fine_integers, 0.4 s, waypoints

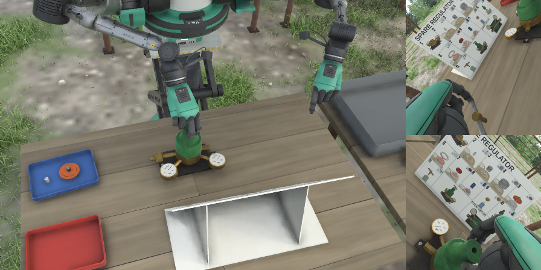R 527 -126 162, 0 -1 -100, 99 13 0, 32, tips 15 23 124, 24 70 126, 5 69 125, -10 42 56, -22 42 51. L 505 288 142, -1 0 -100, -82 58 1, 43, tips 15 -8 124, 15 -86 125, 6 -45 63, -10 -43 56, -22 -42 51. Base. Camera 1217 -322 982, -61 21 -76, 29 96 4
52657,-12560,16157,20646,23573,-160,3201,1510,2270,12395,2385,7011,12558,518,6931,12528,-1032,4171,5646,-2183,4189,5071,50496,28754,14164,14439,-27805,-60,4252,1533,-767,12441,1486,-8554,12534,615,-4484,6286,-1040,-4337,5571,-2190,-4165,5112,0,0,0

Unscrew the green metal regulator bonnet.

52519,-12352,16212,11005,29424,-86,1740,1707,4108,11917,2291,5885,12324,543,5940,12202,-1020,4361,5555,-2142,4192,5041,50434,28836,14200,14441,-27809,-54,2752,1606,-2058,12366,1638,-7299,12540,615,-4486,6278,-1062,-4372,5538,-2123,-4094,5134,-27,5,-1
